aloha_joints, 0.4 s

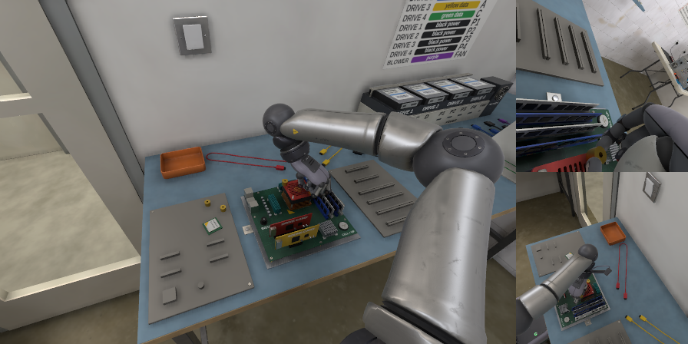R joints 140 57 35 95 112 115 -3, 391 -350 58, 0 0 -100, -90 -43 0, 4, tips 15 27 90, 15 49 92, 6 38 52, -8 36 47. Torso joints 653. Base. Head -30 42. Camera 123 -43 477, 64 -37 -67, -50 -87 0
[2.441, 0.990, 0.604, 1.655, 1.962, 2.011, -0.055, 0.05, 0.015, 0.027, 0.090, 0.015, 0.049, 0.092, 0.006, 0.038, 0.052, -0.008, 0.036, 0.047, 0.653, 0.000, 0.000, 0.000, -0.525, 0.732]

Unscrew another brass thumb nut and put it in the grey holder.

[2.690, 1.221, 0.532, 2.096, 1.387, 1.896, -0.879, 0.00, 0.017, 0.044, 0.081, 0.019, 0.032, 0.081, 0.006, 0.038, 0.053, -0.008, 0.035, 0.047, 0.653, 0.000, 0.000, 0.000, -0.527, 0.732]
